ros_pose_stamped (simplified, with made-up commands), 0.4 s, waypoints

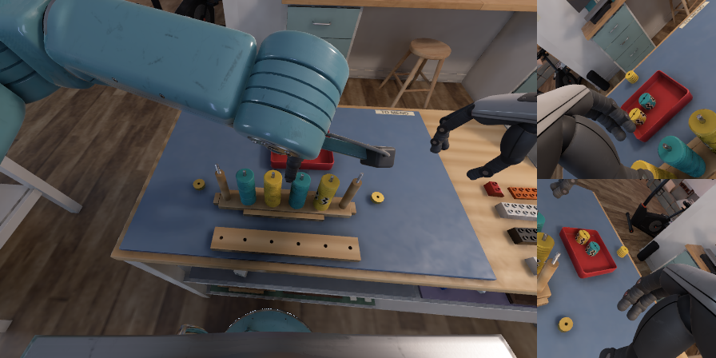R 396 -305 200, 0 -1 -100, 90 43 0, 47, tips 15 16 124, 24 78 125, 6 77 125. L 409 -38 177, 0 0 -100, -100 8 0, 47, tips 15 -16 124, 24 -77 125, 6 -78 125. Base. Head 0 56. Camera 171 1 473, 56 0 -83, 0 -100 0
right_pose: {position: {x: 0.3963, y: -0.3051, z: 0.1997}, orientation: {x: 0.535, y: 0.845, z: -0.001, w: 0.002}}
right_gripper: {position: 0.0468}
right_thumb: {thumb_x: 0.0151, thumb_y: 0.0158, thumb_z: 0.1241}
right_index: {index_x: 0.0240, index_y: 0.0781, index_z: 0.1254}
right_middle: {middle_x: 0.0060, middle_y: 0.0773, middle_z: 0.1249}
left_pose: {position: {x: 0.4088, y: -0.0378, z: 0.1766}, orientation: {x: -0.677, y: 0.736, z: 0.001, w: 0.001}}
left_gripper: {position: 0.0469}
left_thumb: {thumb_x: 0.0149, thumb_y: -0.0156, thumb_z: 0.1244}
left_index: {index_x: 0.0238, index_y: -0.0773, index_z: 0.1253}
left_middle: {middle_x: 0.0060, middle_y: -0.0779, middle_z: 0.1250}
base: {forward: 0.0000, left: 0.0000, turn_left: 0.000}
head: {pan: -0.001, tilt: 0.977}

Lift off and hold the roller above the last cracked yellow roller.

right_pose: {position: {x: 0.3960, y: -0.3061, z: 0.1997}, orientation: {x: 0.535, y: 0.845, z: -0.001, w: 0.002}}
right_gripper: {position: 0.0474}
right_thumb: {thumb_x: 0.0152, thumb_y: 0.0157, thumb_z: 0.1241}
right_index: {index_x: 0.0240, index_y: 0.0782, index_z: 0.1253}
right_middle: {middle_x: 0.0059, middle_y: 0.0765, middle_z: 0.1249}
left_pose: {position: {x: 0.4016, y: -0.1157, z: 0.1572}, orientation: {x: -0.677, y: 0.736, z: 0.001, w: 0.001}}
left_gripper: {position: 0.0468}
left_thumb: {thumb_x: 0.0151, thumb_y: -0.0161, thumb_z: 0.1244}
left_middle: {middle_x: 0.0060, middle_y: -0.0780, middle_z: 0.1250}
base: {forward: -0.0001, left: 0.0000, turn_left: 0.000}
head: {pan: -0.003, tilt: 0.977}
